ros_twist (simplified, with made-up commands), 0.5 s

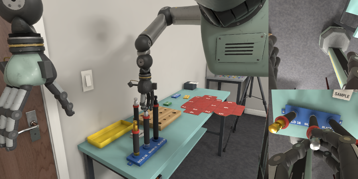R 420 -122 206, 0 -1 -100, 9 -100 1, 13, tips 0 -13 143, 23 6 144, 0 18 147, -23 6 144. L 408 421 368, 0 0 -100, 0 -100 0, 126, tips 0 76 145, 23 -74 147, 0 -74 147, -23 -74 147. Base. Camera 60 624 524, 48 -84 -26, -87 -48 -4

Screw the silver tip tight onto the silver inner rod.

right_twist: {linear: {x: 0.003, y: -0.002, z: 0.000}, angular: {x: 0.00, y: -0.01, z: -2.16}}
right_gripper: {position: 0.000}
right_thumb: {thumb_x: 0.000, thumb_y: 0.000, thumb_z: 0.000}
right_index: {index_x: 0.000, index_y: 0.000, index_z: 0.000}
right_middle: {middle_x: 0.000, middle_y: -0.002, middle_z: -0.001}
right_ring: {ring_x: 0.000, ring_y: 0.000, ring_z: 0.000}
left_twist: {linear: {x: 0.000, y: 0.000, z: 0.000}, angular: {x: 0.00, y: 0.00, z: 0.00}}
left_gripper: {position: 0.126}
left_thumb: {thumb_x: 0.000, thumb_y: 0.000, thumb_z: 0.000}
left_index: {index_x: 0.000, index_y: 0.000, index_z: 0.000}
left_middle: {middle_x: 0.000, middle_y: 0.000, middle_z: 0.000}
left_ring: {ring_x: 0.000, ring_y: 0.000, ring_z: 0.000}
cmd_vel: {linear: {x: 0.000, y: 0.000}, angular: {z: 0.000}}
